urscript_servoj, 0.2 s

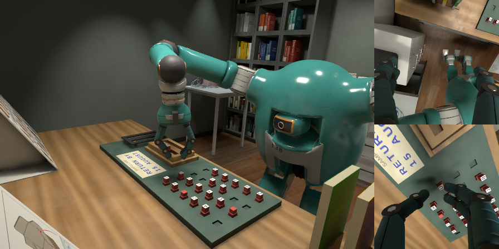R joints 127 72 -93 100 -70 84 95, 511 -209 95, -8 2 -100, -73 68 8, 24, tips 0 -21 146, 12 20 147, -12 20 147. L joints 150 97 -72 118 -46 115 -25, 329 277 322, 0 -1 -100, -1 -100 1, 126, tips 0 75 145, 12 -74 147, -12 -74 147. Torso joints 366. Base. Camera 1002 219 376, -75 -60 -29, -63 77 4
servoj([2.2187, 1.2599, -1.6208, 1.7458, -1.2141, 1.4671, 1.6594]) # right
rq_move(206) # right
set_thumb([0.000, -0.021, 0.146]) # right
set_index([0.012, 0.020, 0.147]) # right
set_middle([-0.012, 0.020, 0.147]) # right
servoj([2.6167, 1.6844, -1.2584, 2.0602, -0.8084, 2.0058, -0.4444]) # left
rq_move(0) # left
set_thumb([0.000, 0.075, 0.145]) # left
set_index([0.012, -0.074, 0.147]) # left
set_middle([-0.012, -0.074, 0.147]) # left
set_torso([0.366])
set_base([0.000, 0.000, 0.0000])

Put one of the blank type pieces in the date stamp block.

servoj([2.2199, 1.1142, -1.6055, 1.6118, -1.2193, 1.4748, 1.6683]) # right
